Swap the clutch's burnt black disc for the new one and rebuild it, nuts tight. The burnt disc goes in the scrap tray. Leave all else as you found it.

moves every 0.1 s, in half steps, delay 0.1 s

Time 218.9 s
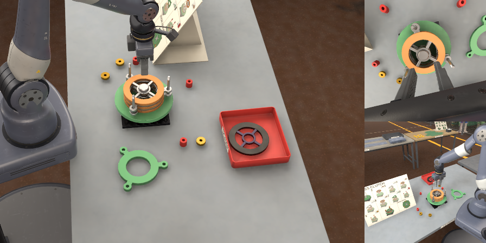C550 R483820565500600500515500401036e425708531

R496478432
R496512420
R495536410
R495554410
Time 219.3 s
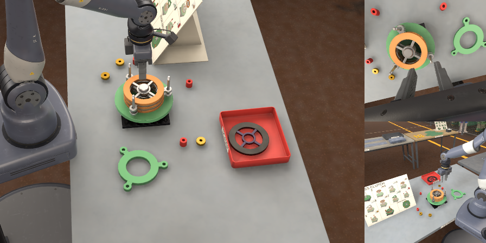C550 R482818549500600500515500401036e421707525

R493566414
R494574422
R496582430
R497590440
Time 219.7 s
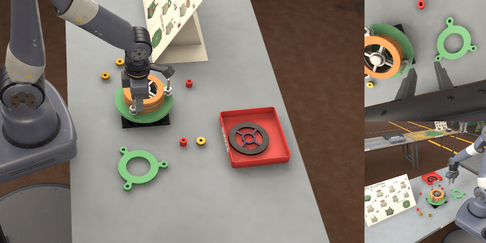C550 R481833531500600501515501401036e431709523

R497596450
R498592466
R499582478
R497558490
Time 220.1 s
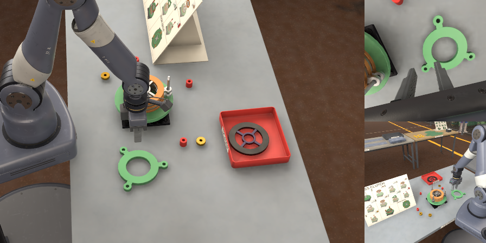C550 R481853522500600500515500401036e451717521

R498536496
R498516500
R500504500
hold
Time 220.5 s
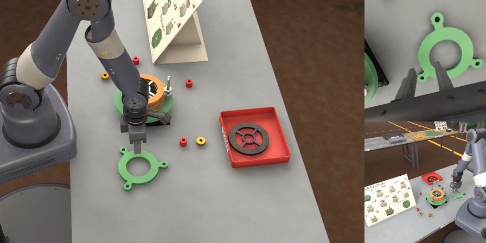C550 R481859521500600500515500401036e456720521

hold
R500508500
R500518500
R500530498
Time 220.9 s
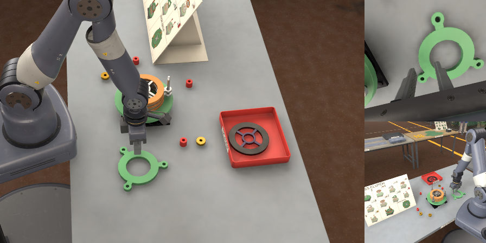C550 R481862521500600500515500401036e459721521

R500538498500498500500
R500536500
R500530500
R500518500
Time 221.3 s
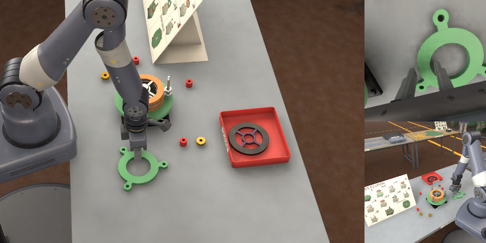C550 R481869521500600500516500401036e467727521

R500510500
hold
hold
R500500500500500500465
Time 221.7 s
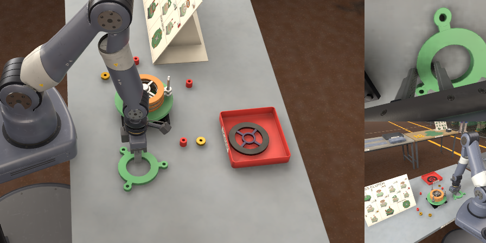C550 R481871521500600500516500401036e468729521

hold
hold
R498498498
R498496498
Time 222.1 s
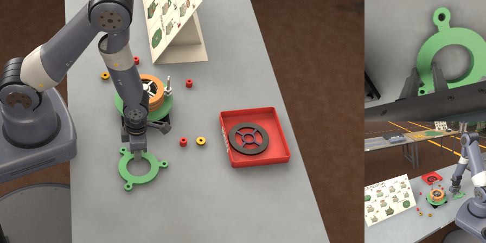C550 R481871521500600500515500401025e468729521

R500484500
R500472500
R498464498
R498460498
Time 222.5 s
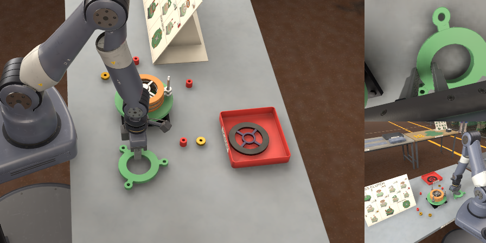C550 R481867521500600501516501401025e464725521

R500472498
hold
hold
hold
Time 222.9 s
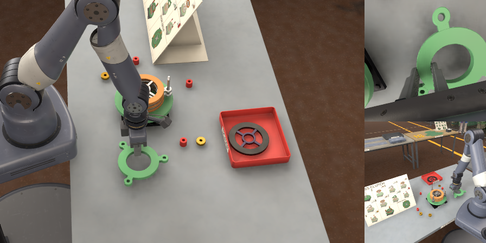C550 R481864521500600501516501401025e461723520

R500484498
R500468498
R498446500496500498500
R498426504
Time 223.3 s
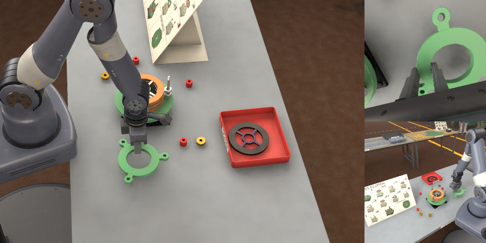C550 R481858521500600500516500401025e455719521

R499408512
R499398520498502500500
R500402532
R502412544
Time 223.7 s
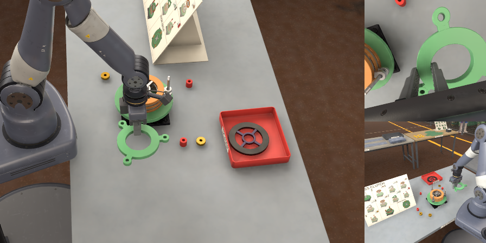C550 R481838526500600499514499401025e433709523

R503426556
R502438568
R500456580
R503470590500502500500
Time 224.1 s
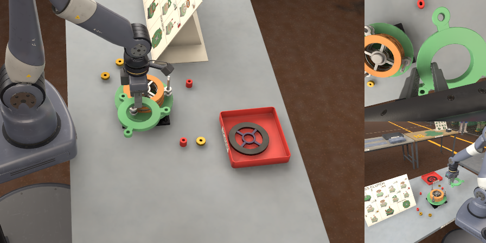C550 R481825540500600499515499401025e423707525

R503486598
R504498604
R502506604
R501512600
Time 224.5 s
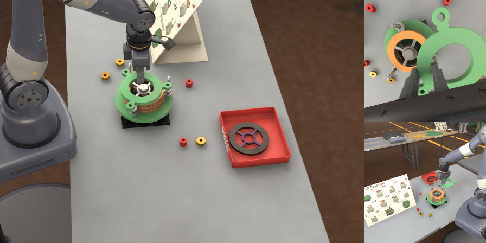C550 R481824562500600499514499401025e427709532

R503518590500500498500
R502522570
R501524548
R501524528
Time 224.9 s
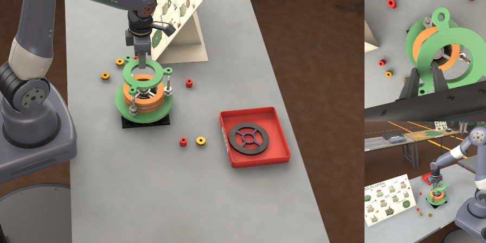C550 R482830578500600500514500401025e434712541

R501518512
R498510502
R498502498
hold
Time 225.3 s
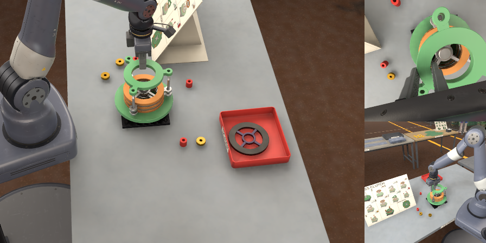C550 R482833580500600500514500401025e436713543

hold
hold
hold
R500494496
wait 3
R500498498
R500502496496502500500
R500504496
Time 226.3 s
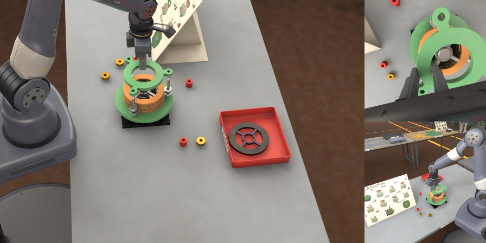C550 R482834579500600500513500401025e437714544

R498502498
R498502498
R500502498
R500502498
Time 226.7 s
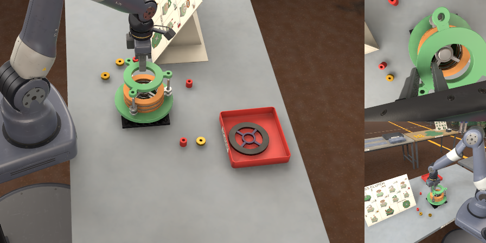C550 R482836579500600499513499401025e438714545

R500502496
R498500496
R498498498
hold
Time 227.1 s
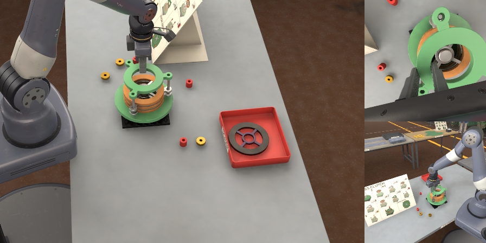C550 R482837579500600499513499401025e438715545

hold
hold
R498508498
R498522498
R498532496
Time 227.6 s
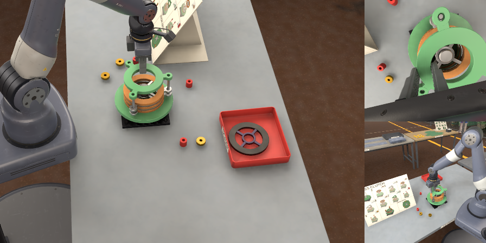C550 R482839579500600499513499401025e440716547

R498536498
R498528498
R498516498
hold
